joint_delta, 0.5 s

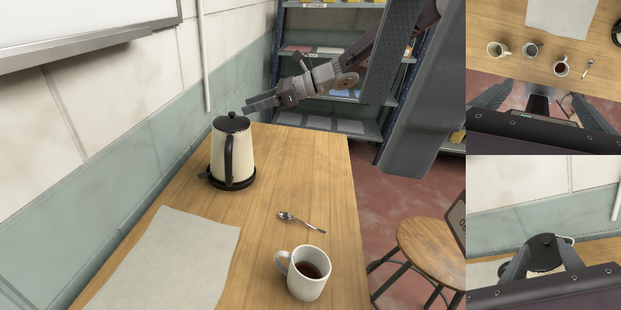R joints 32 38 102 -62 -38 39, 629 -372 271, 90 8 -42, 9 -100 0, 50. L joints -20 25 40 0 115 20, 403 62 469, 0 0 -100, 0 -100 0, 110. Torso joints 760. Camera 469 269 555, 26 -78 -57, -95 -31 -1

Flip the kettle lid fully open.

R502516478512501497500 L500499501500500500500
